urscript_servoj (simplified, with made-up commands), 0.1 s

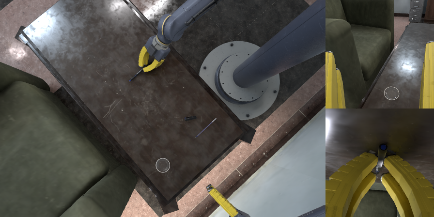R joints 9 6 -18 60 29 -32 -10, 576 -147 17, 60 25 -76, -38 92 0, 7. L joints -1 34 3 72 -68 65 -120, 557 415 299, 74 -67 -7, -67 -74 4, 110. Camera 579 149 982, -2 -9 -100, -95 31 -1
right: servoj([0.1523, 0.1011, -0.3179, 1.0509, 0.5100, -0.5542, -0.1672])
right: rq_move(239)
left: servoj([-0.0142, 0.5864, 0.0532, 1.2574, -1.1840, 1.1281, -2.0919])
left: rq_move(0)

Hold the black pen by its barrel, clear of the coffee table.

right: rq_move(200)
